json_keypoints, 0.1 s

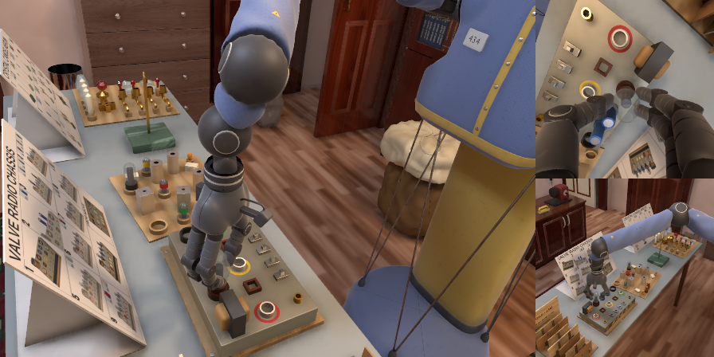R 888 136 119, 2 0 -100, 86 51 1, 29, tips 0 -26 176, 15 25 177, -15 26 177. Base. Camera 1089 617 651, -42 -72 -55, -89 46 8
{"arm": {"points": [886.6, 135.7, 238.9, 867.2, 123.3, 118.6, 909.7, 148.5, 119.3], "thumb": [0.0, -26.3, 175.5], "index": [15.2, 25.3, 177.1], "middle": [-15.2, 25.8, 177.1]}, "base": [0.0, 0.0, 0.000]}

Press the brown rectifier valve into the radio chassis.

{"arm": {"points": [886.7, 136.5, 231.7, 873.5, 127.8, 111.5, 903.3, 145.5, 112.0], "thumb": [0.0, 4.4, 162.7], "index": [15.2, 2.3, 169.2], "middle": [-15.2, 1.7, 169.1]}}
